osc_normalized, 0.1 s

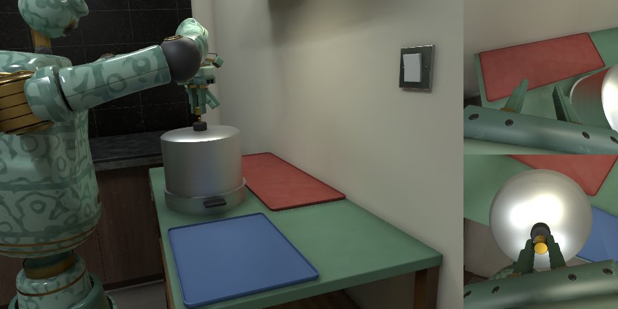R 462 41 282, 1 1 -100, 58 -82 0, 23. L 569 296 267, 56 -30 -77, -48 -88 -1, 44. Base. Camera 279 -996 399, 25 94 -24, 96 -27 -6

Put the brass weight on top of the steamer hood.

[0.003, 0.007, -0.022, 0.000, 0.000, 0.000, 1.00, 0.000, 0.000, 0.000, 0.000, 0.000, 0.000, 0.19, 0.000, 0.000, 0.000]
